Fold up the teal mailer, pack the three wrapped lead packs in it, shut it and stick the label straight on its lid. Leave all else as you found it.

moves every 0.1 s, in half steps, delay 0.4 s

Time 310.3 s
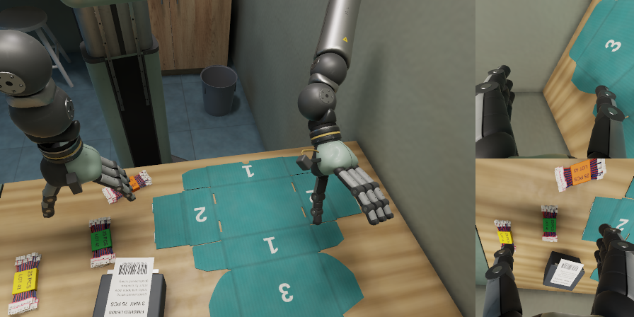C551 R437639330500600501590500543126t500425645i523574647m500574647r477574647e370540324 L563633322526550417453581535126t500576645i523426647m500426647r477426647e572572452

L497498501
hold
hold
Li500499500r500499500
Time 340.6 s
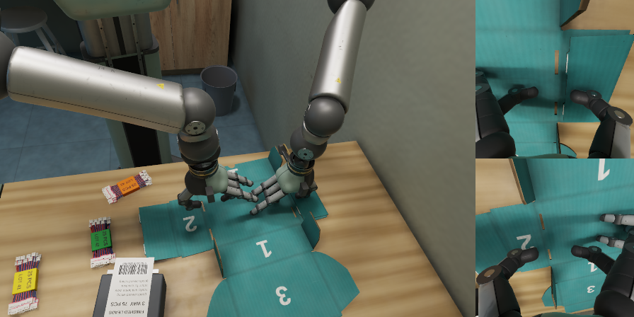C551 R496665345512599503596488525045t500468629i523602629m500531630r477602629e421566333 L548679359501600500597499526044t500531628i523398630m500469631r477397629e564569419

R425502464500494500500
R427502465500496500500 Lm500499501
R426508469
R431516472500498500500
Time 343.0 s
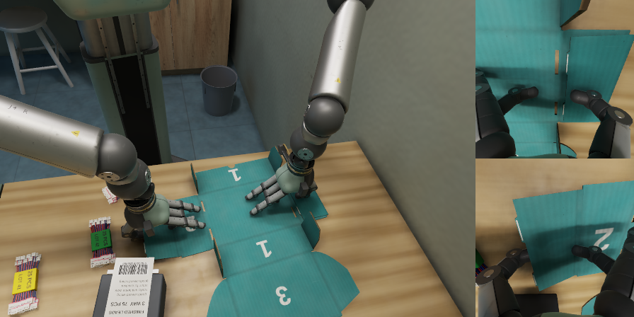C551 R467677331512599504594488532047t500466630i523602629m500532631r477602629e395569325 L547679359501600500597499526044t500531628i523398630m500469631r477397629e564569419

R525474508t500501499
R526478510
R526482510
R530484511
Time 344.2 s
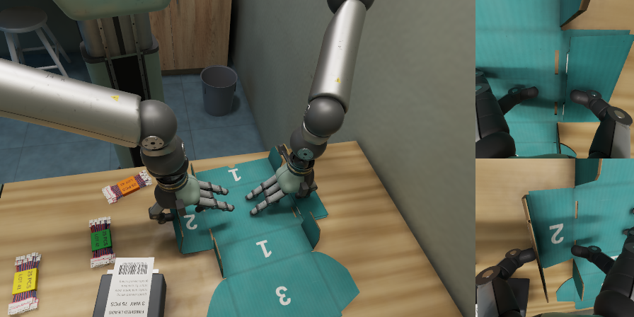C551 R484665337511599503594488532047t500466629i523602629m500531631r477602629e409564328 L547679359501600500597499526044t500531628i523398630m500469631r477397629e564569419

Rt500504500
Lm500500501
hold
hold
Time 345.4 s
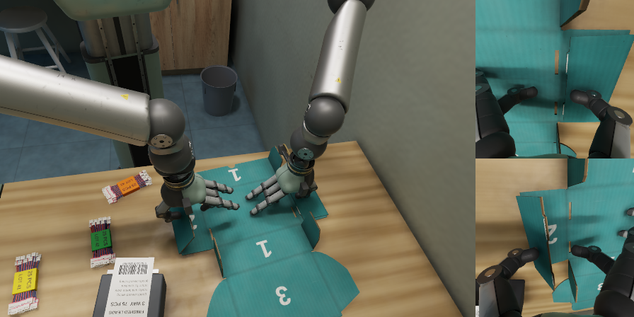C551 R482665337512599503594488532044t500469629i523602629m500531631r477602629e407564327 L548679359501600500597499526045t500531628i523398630m500468631r477397629e564569419

R467446492t500499499e467464492 L526440512496488511500t500501502
R493428508t500499499e491458495 L536432518
R506440514e507468498 L541438523498498508500t500501501
R504470508 L544440522496500511500t500501500
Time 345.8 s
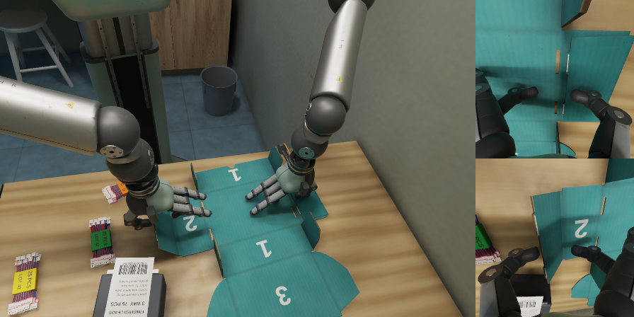C551 R466663331512599504594487532044t500468630i523602629m500531631r477602629e391561324 L548677359498600500596502529045t500532630i523398630m500469631r477397629e566568422

R499494502 L538440520496500511500t500500499
R498500499 L526432518t500500498
L510444514
L501472509
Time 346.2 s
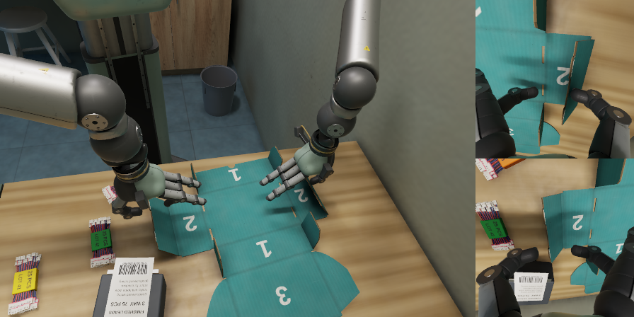C551 R466652332512599503594488532045t500468629i523602629m500531631r477602629e390554323 L556664363493600497594508532046t500533631i523398630m500469631r477397629e570562429

L497494503
hold
hold
hold
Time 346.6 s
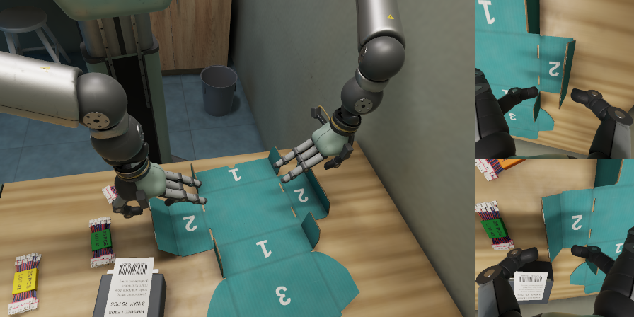C551 R466652332512599504594488532045t500467629i523602629m500531631r477602629e390554323 L561652366489599496594512532046t500532629i523398630m500469631r477397629e573556438

hold
R497498503
hold
hold
hold
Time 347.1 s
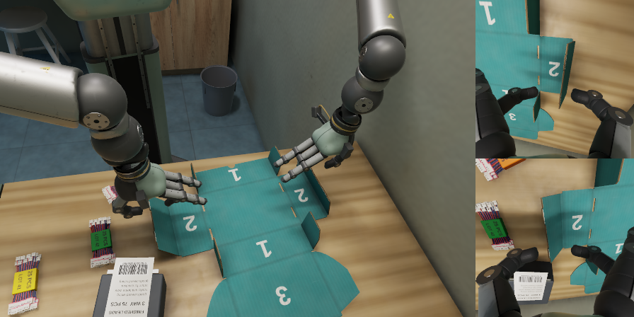C551 R466652332512599504594488532045t500467629i523602629m500531631r477602629e390554323 L561653366489599496594512532046t500533629i523398630m500469631r477397629e573556437

B498499505
B492496518
B485493536
B479490551
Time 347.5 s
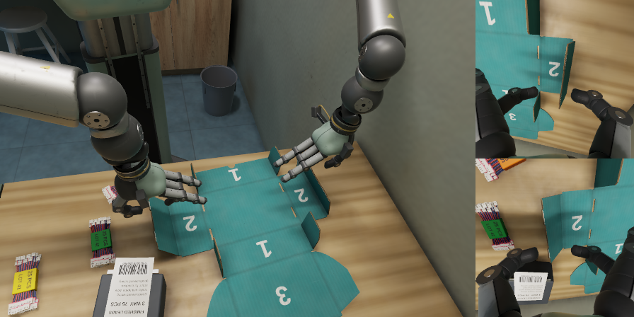C551 R466652333512599504594488532045t500467629i523602629m500531631r477602629e390554323 L561653366489599496594512532046t500533629i523398630m500469631r477397629e573556437

B475488559
B476488557
B480491547
B487494532
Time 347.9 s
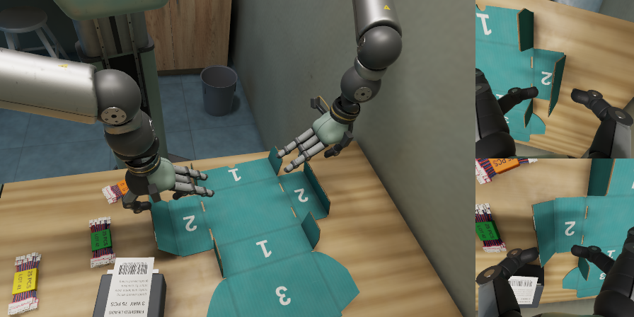C551 R471652338511599505591488539045t500467629i523602629m500531631r477602629e394554323 L563653378489599496591512539046t500533629i523398630m500469631r477397629e571556448

B494497515
hold
hold
hold
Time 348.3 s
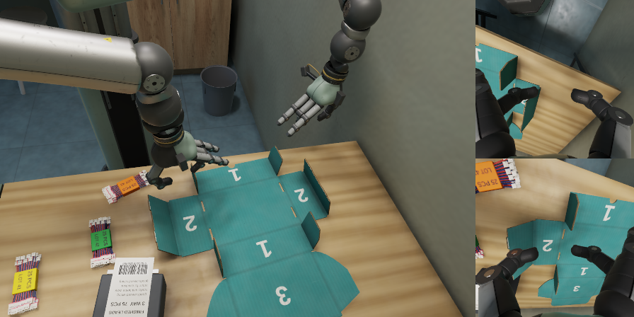C551 R479651354511599506584488553045t500467629i523602629m500531631r477602629e407554326 L564652408490599493584512552046t500533629i523398630m500469631r477397629e561556478

hold
hold
hold
hold
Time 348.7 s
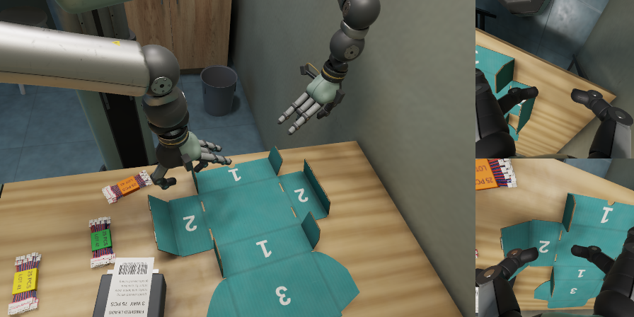C551 R481652354510599507583488554045t500467629i523602629m500531631r477602629e409554327 L564653409490599494584512554046t500533629i523398630m500469631r477397629e559556482

hold
Lt500502502i500501500m500498502r500501501
Lt500509510i500507506m500489510r500508507
Lt500521516i500512509m500474516r500518513
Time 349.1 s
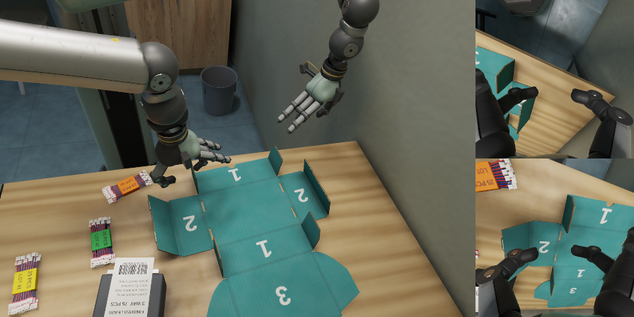C551 R480652355510599506583488554045t500467629i523602629m500531631r477602629e409554327 L564653410490599493584512554046t500533629i523398630m500469631r477397629e558556482

Lt500533514i500518511m500469513r500523514
Lt500531507i500521511m500474506r500520511
Lr500513506
Lt500512499m500491500
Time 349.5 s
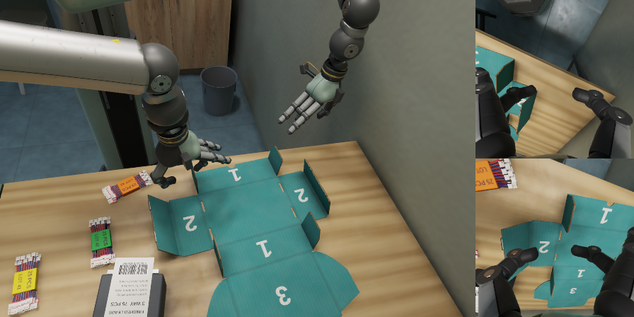C551 R480652355510599506583488554045t500467629i523602629m500531631r477602629e409554327 L564653410490599494584512554068t500541639i523405636m500456641r477405635e558556482

Lt500506499
hold
Rt500498502i500499501m500502501r500499501
Rt500491510i500492506m500511509r500492506
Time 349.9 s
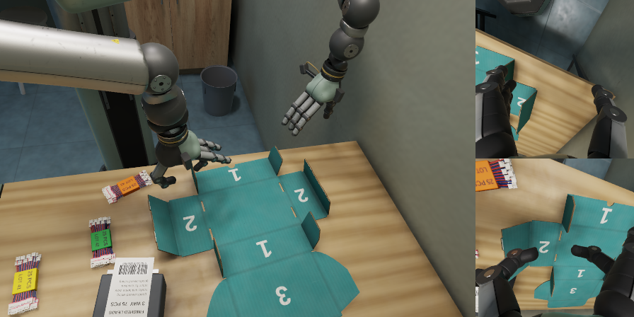C551 R480652355510599506583488554045t500467629i523602629m500531631r477602629e409554327 L564653410490599494584512554126t500573646i523425646m500429647r477425646e558556482

Rt500475517i500482513m500527516r500482513
Rt500468515i500476515m500532514r500476515
Rt500470507i500479511m500526506r500479511
Ri500487506m500513501r500487506
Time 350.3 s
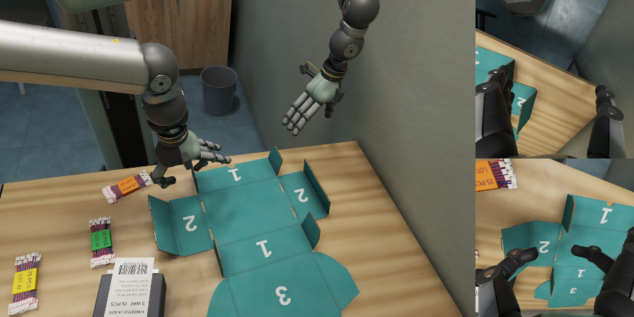C551 R480652355510599506583488554051t500465632i523600631m500534634r477600631e409554327 L564653410490599494584512554126t500576645i523426647m500426647r477426646e558556482

Rt500488498m500509499
hold
hold
R497498503t500505500i500496501m500496500r500496501 L494496498t500496500i500504500m500503500r500504500
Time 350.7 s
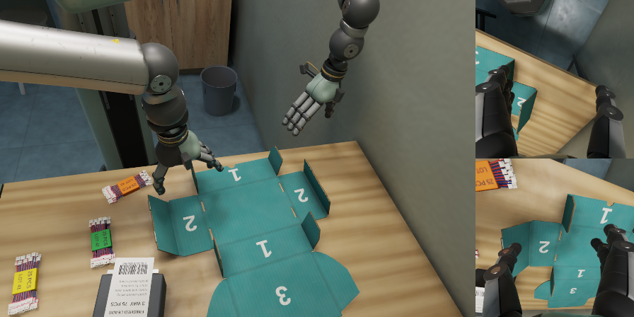C551 R480652355510599506583488554117t500433647i523577645m500567647r477577645e409554327 L564653410490599494584512554126t500576645i523426647m500426647r477426646e558556482

R496498505500502500500t500509500i500492500m500491500r500492500 L490496493500502500500t500493500i500507500m500507500r500507500
R498498508501504498500t500511500i500490500m500489500r500490500 L485496487500504500500t500490500i500509500m500509500r500510500
R498498508501506498500t500510499i500490499m500489499r500490499 L483498486500506500500t500490499i500510499m500510499r500510499
R496498507501506498500t500508500i500490500m500490500r500490500 L482498484499506502500t500491499i500510499m500510499r500510499
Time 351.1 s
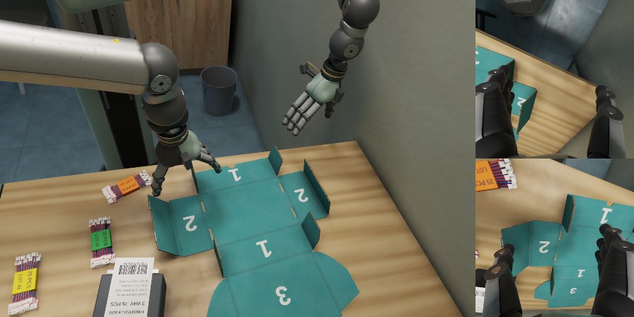C551 R480652355510599506583488554126t500426645i523574647m500573647r477574647e409554327 L564653410490599494583512554126t500575645i523427647m500427647r477427647e558556482

R497498510501504498500t500506500i500490500m500490500r500490500 L484496485499506502500t500493500i500510500m500510500r500510500
R497498510500504500500t500505500i500489500m500490500r500489500 L483496486t500494500i500510500m500510500r500510500
R497498510500506500500t500506499i500489500m500489500r500489500 L481496486500504500500t500494500i500511501m500510500r500511501
R497496510501506498500t500507499i500488500m500488500r500488500 L482498484500506500500t500493499i500512500m500511499r500512500
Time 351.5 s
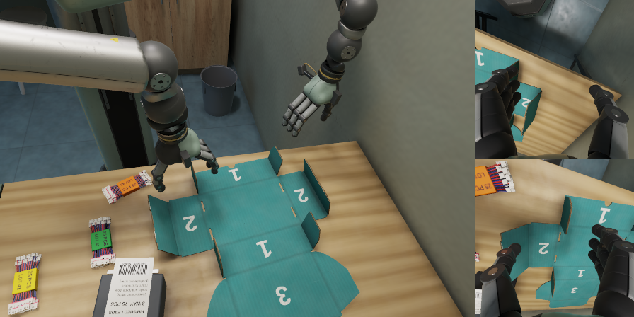C551 R480651356512599506585487551101t500439645i523560647m500558647r477560647e409555327 L561652407489599494585513550105t500563645i523440646m500440647r477440646e558557479

R497496510501504498500t500508499i500488500m500488500r500488500 L484498485499506502500t500492500i500512500m500511500r500512500
R497498510501506498500t500508500i500488500m500488500r500488500 L484498485499504502500t500491500i500511500m500511500r500512500
R497498510t500509500i500489500m500489500r500489500 L483496486500504500500t500491500i500511500m500511500r500511500
R497498510501504498500t500510500i500489500m500489500r500489500 L483496486498506499500t500490500i500511500m500512500r500511500
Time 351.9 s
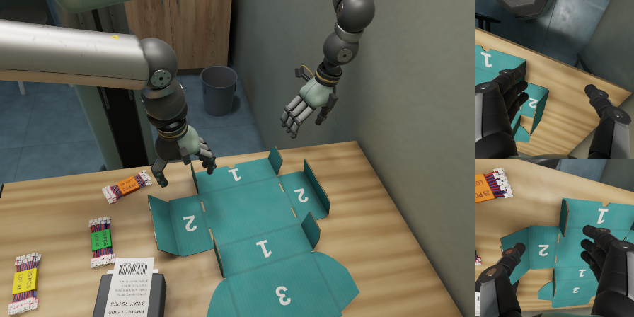C551 R480651358512599506587486547082t500445645i523547647m500545647r477547647e409555327 L558652403488599494587513547086t500556645i523453647m500453647r477453647e558557476

R497498510501506498500t500510500i500488500m500489500r500488500 L482496484497506501500t500490500i500512500m500512500r500512500
R497498510502506501500t500510500i500495500m500495500r500495500 L482498484499506502500t500490500i500505500m500510500r500505500
R497496510502506501500t500511500i500495500m500495500r500495500 L484496485t500490500i500505500m500505500r500505500
R497496510501504498500t500512500i500497500r500497500 L484496485500504500500t500489500i500504500m500503500r500504500
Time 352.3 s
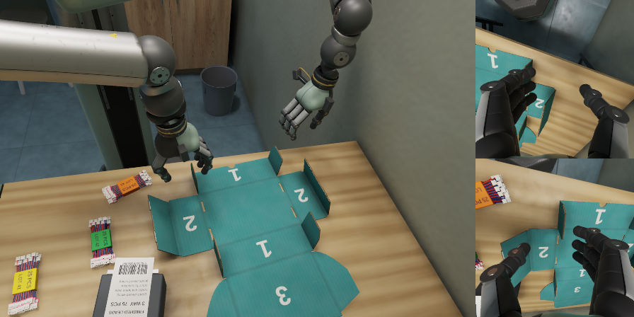C551 R480651360513599506588485544059t500454645i523533647m500532647r477533647e409556327 L555652400487599494589514544063t500547645i523466647m500466647r477467647e558557473

R497498510501504498500t500512500i500497500m500498500r500497500 L484498485500506500500t500488500r500503500
R498498508501506498500t500507499i500495499m500496499r500495499 L481498486499506502500t500497499i500503499m500503499
R497498510501506498500t500501500i500499500m500499500r500499500 L483496486499504502500t500488496i500508498m500507498r500507498
R497498510501504498500t500502500m500501500 L484496485498504499500t500497500i500501500m500501500r500501500
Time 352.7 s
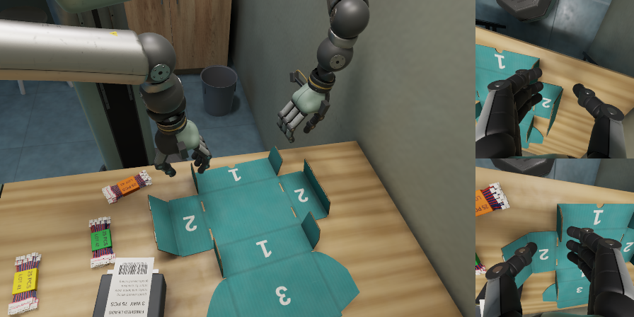C551 R480651362514599506590485540040t500466645i523526647m500525647r477526647e409556327 L551652396486599494590515541043t500535645i523474647m500475647r477474647e557557470

R497498510500504500500t500507499i500498500m500498500r500498500 L484496485498506499500t500496499i500501500m500501500r500501500
R497498510500506500500t500515495i500493498m500493498r500493498 L481498486499506502500t500489497i500504499m500504499r500504499
R499498510501506498500t500501500i500501500m500501500r500501500 L483498486499504502500t500500501i500498501m500498501r500498501
R498498508501504498500 L485498487500504500500i500497501r500497501
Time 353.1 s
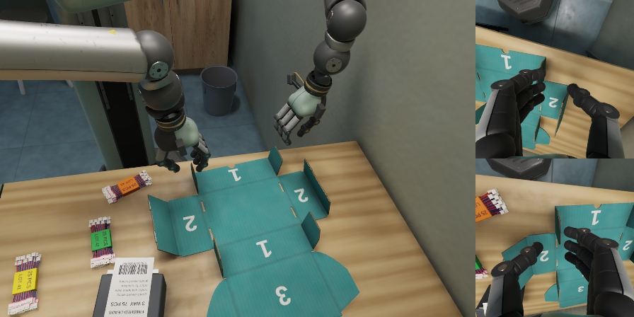C551 R480651364515599506592484537033t500472645i523523646m500523646r477523646e408557327 L548651393485599494592516537029t500526644i523479646m500479645r477479646e557558467

R498498508501504498500 L487496488500504500500m500496501
L490496493
R498498506500502500500 L491498495500502500500
hold
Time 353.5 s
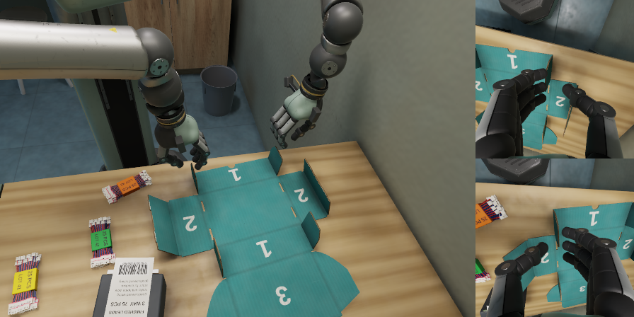C551 R480651366516599505593483533026t500478644i523522646m500522646r477522646e409557327 L545651390484599495593517533027t500523644i523478647m500478646r477478647e556558463

hold
L497498501
hold
R498500499 L496500501
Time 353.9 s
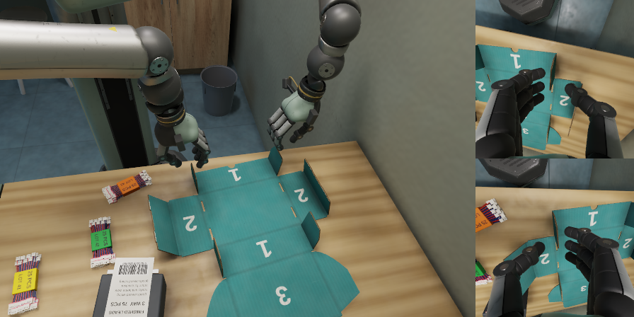C551 R480651367516599505593483532030t500475645i523524646m500524646r477524646e409557327 L544651388484599495593517532031t500525645i523477647m500476647r477476647e556558462

R501518503 L494518500e497504491
R503538503 L490536497
R507546504 L489544496
R507546504t500501500i500499500m500499500r500499500 L488546498t500498500i500502500m500502500r500502500
R507544504t500504500i500495500m500496500r500495500 L486546498t500495500i500505500m500505500r500506500
R505542504e512520508 L488540498498500499500t500495500i500505500
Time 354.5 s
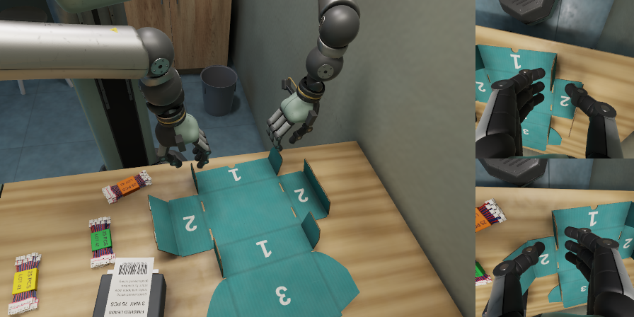C551 R481652367516599505593483532030t500475645i523524646m500524646r477524646e410558327 L543653388484599495593517532031t500525645i523477647m500476647r477476647e555558461

R501524503t500504500i500495500m500496500r500495500 L492524500t500495500i500505500m500505500r500506500
R499506502t500504500i500495500m500496500r500495500 L496506501t500495500i500505500m500505500r500506500
R497498501t500504500i500495500m500496500r500495500 Lt500495500i500505500m500505500r500506500
Rt500504500i500495500m500496500r500495500 Lt500495500i500505500m500505500r500506500
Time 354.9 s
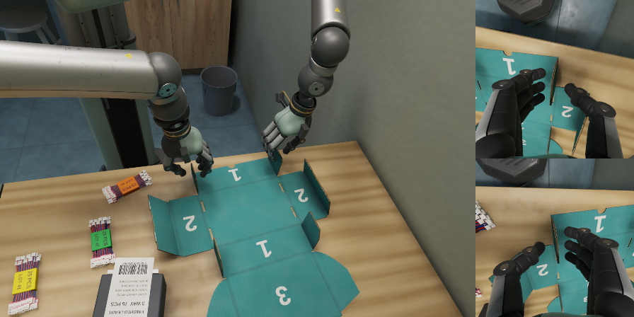C551 R483664367516599505593483532027t500477645i523521646m500522646r477521646e413566330 L541664387484599495593517532026t500523645i523479647m500479647r477479647e554565459

Rt500504500i500495500m500496500r500495500 Lt500495500i500506500m500505500r500506500
Rt500504500i500495500m500496500r500495500 Lt500495500i500506500m500505500r500506500
Rt500504500i500495500m500496500r500495500 Lt500495500i500506500m500505500r500506500
R497498501500498500500t500504500i500495500m500496500r500495500 L495498503500498500500t500495500i500506500m500505500r500506500
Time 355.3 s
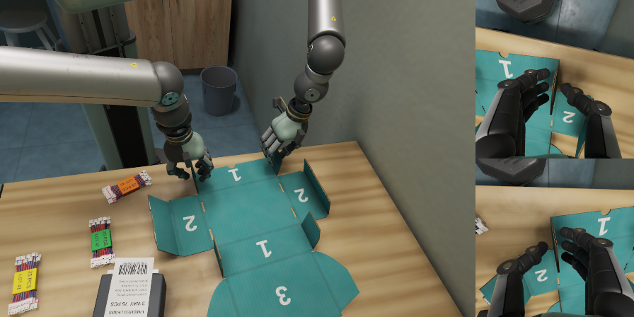C551 R483666367516599505593483532018t500481645i523515646m500517646r477515646e413566330 L540666387484599494593517532015t500517645i523485647m500485647r477486647e554565459

R490498499500490500500t500504500i500495500m500496500r500495500 L482498517500490500500t500495500i500505500m500505500
R483498495500480500500t500504500i500495500m500495500r500495500 L466498536500480500500t500499500i500501500m500501500r500502499
R481498494500476500500t500504500m500495500 L460498542500476500500t500494497i500503498m500502498r500505497
R481498494500476500500t500499500i500499500m500495500r500499500 L458498541500476500500t500489494i500505497m500504497r500507496
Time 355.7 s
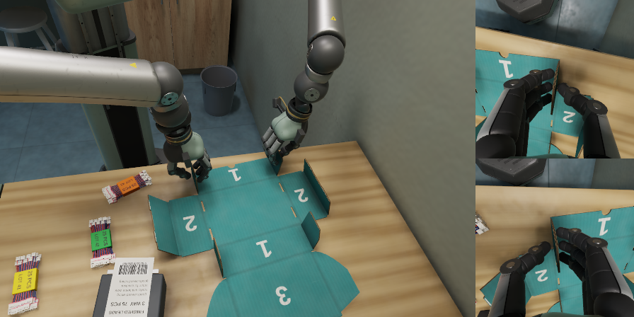C551 R483666367516599505593483532009t500486645i523510647m500513646r477510647e413566330 L540666387484599494593517532004t500512645i523492647m500490647r477493647e554566459

R483500493500476500500t500502499i500498499m500500499r500498499 L457498539500476500500t500486493i500507496m500506497r500509496e505504533
R486500491500476500500t500508497i500495498m500498499r500495498 L458498535500476500500m500505498e504502528
R488500492500476500500t500513494i500493497m500496498r500493497 L458500535500476500500
R488500492500476500500t500514494i500493497m500495498r500493497 L458500535500476500500
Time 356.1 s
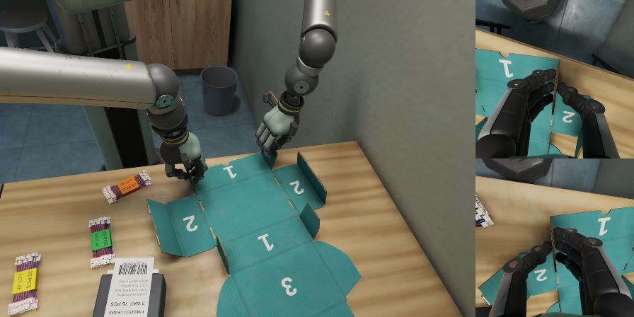C551 R481666367515599507589483543002t500488645i523506647m500508647r477506647e411565329 L535666393485599492589517543001t500511645i523494647m500493646r477494647e555567465

R490498493500476500500i500492497m500495498r500492497 L457498531499476502500
R492498493500478500500t500509496i500494497m500496498r500494497 L460496527499478502500
R495498496500486500500t500503498i500498499m500499499r500498499 L476498518500486500500
Rt500499500i500501500m500501500r500501500 L490498505
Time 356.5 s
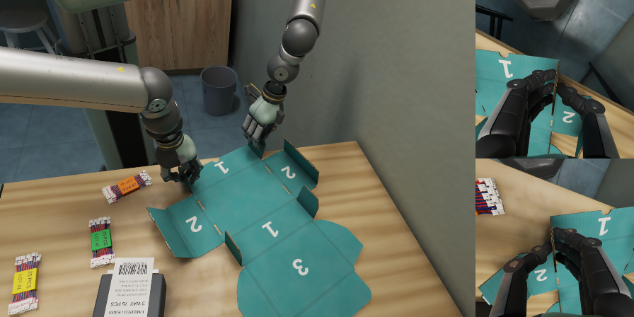C551 R478666365514598511578483560000t500489644i523505647m500506646r477506647e408563327 L525667402487599489578517560000t500510644i523494646m500494645r477494647e556568475

hold
Rt500499500i500501500m500501500r500501500
Rt500499500i500501500m500501500r500501500
Rt500497500i500503500m500503500r500503500
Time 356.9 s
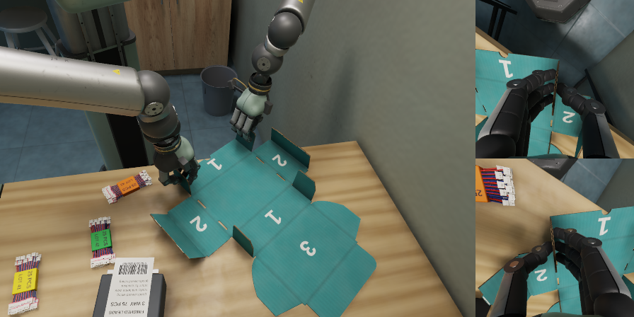C551 R476666364512598513569483570000t500489644i523506647m500506646r477506647e408562327 L519666407488598487569518570000t500510644i523494646m500494645r477494647e556570478

Rt500492500i500508500m500507501r500508500
Rt500490500i500512500m500511501r500512500
Rt500488501i500513500m500513501r500513500
Rt500488500i500513500m500513500r500513500
Rt500490500i500510500m500510500r500510500
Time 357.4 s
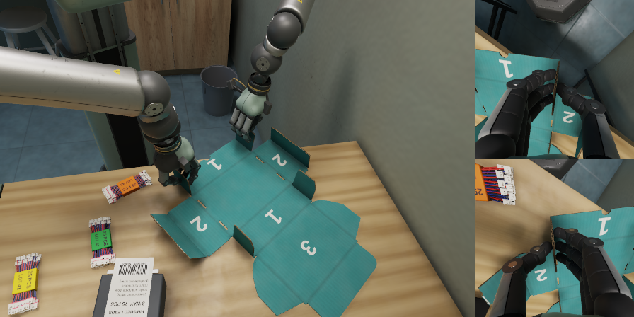C551 R476666364512598512569483570005t500486645i523509647m500509646r477509647e408562327 L519666406488598487569518570000t500510644i523494646m500494645r477494647e556570478

Rt500494500
Rt500498500
hold
Rm500501500
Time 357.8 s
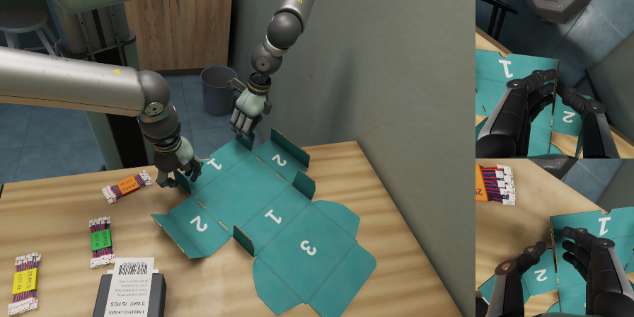C551 R476666364512598512569483570031t500474645i523523647m500523647r477523647e408562327 L519666406488598487569518570000t500510644i523494646m500494645r477494647e556570478

R497496501
R496480499
R497460497
R497450497
R498454499501504498500t500499500i500501500m500501500r500501500e497472497
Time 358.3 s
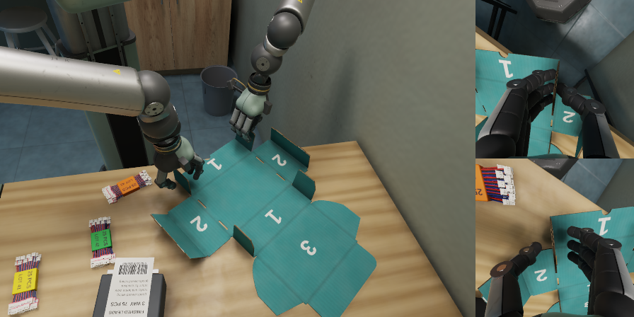C551 R476666364512598513569483570039t500470645i523528647m500528647r477528647e408562327 L519666406488598487569518570000t500510644i523494646m500494645r477494647e556570478

R518464497508526496500t500496500i500505500m500505500r500505500
R539476497514548494500t500492500i500508500m500508500r500508500
R547484496518556495500t500490500i500511500m500511500r500511500
R552486495518558495500t500488500i500512500m500511500r500512500 L499498502
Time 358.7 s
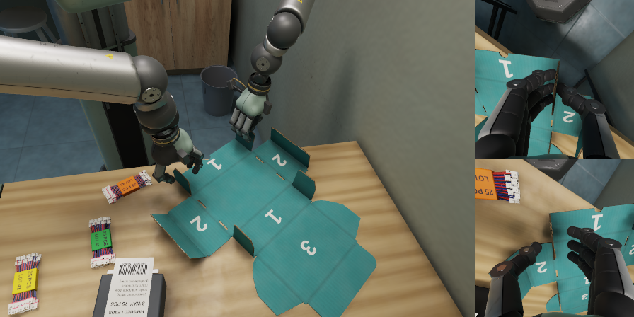C551 R476656363513598512570482569040t500470645i523528647m500528647r477528647e406557326 L519666406488598487569518570000t500510644i523494646m500494645r477494647e556569478

R553490498521560494500t500488500i500512500m500512500r500512500
R550496501523558494500t500487500i500512500m500512500r500512500e505524504
R550504501525556495500t500489500i500510500m500510500r500510500
R550510501526556496500r500506499
